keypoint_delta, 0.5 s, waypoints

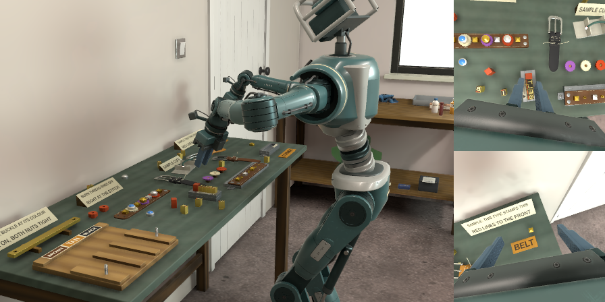R -18 507 2470, -49 83 26, 50 2 87, 110. L -81 508 1698, -34 90 27, 61 0 79, 23. Base. Camera 632, 0 27 96, 100 0 0

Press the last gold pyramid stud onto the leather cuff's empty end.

R499557500521501535481500465 L500500500
